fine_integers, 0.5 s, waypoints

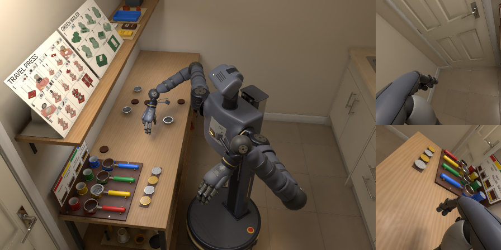R 262 -490 96, 1 0 -100, 80 60 1, 84, tips 15 -3 125, 23 96 126, 6 96 126, -10 40 66, -21 39 59. L 420 351 485, 0 0 -100, -100 0 0, 96, tips 15 12 123, 21 -106 124, 4 -106 125, -13 -107 122, -28 -104 102. Base. Camera 879 898 1440, -41 -63 -66, -84 55 -1
26233,-49012,9650,13979,28079,59,8365,1511,-254,12482,2347,9590,12550,612,9630,12554,-1013,4041,6631,-2144,3937,5927,41992,35083,48467,22207,-22210,-5,9600,1508,1200,12308,2108,-10566,12423,400,-10620,12530,-1252,-10690,12154,-2813,-10437,10222,0,0,0

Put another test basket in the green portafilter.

9721,-57197,7890,10905,29456,-9,8346,1517,-245,12485,2344,9609,12547,605,9593,12551,-1018,4041,6659,-2085,3917,5928,42010,35113,48458,22211,-22208,-1,9600,1508,1200,12309,2107,-10565,12424,400,-10619,12530,-1252,-10690,12154,-2813,-10437,10222,1,0,-4
